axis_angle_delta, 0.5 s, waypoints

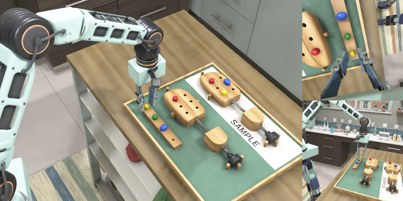R 504 251 65, 0 0 -100, -97 -24 0, 28. Base. Camera 232 -545 1012, 23 63 -74, 94 -33 1

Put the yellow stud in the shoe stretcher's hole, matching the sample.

position: 0.0 0.0 -0.7; rotation: -0.33 -0.94 0.00 0.5; gripper: 0.0
base: 0.0 0.0 0.0
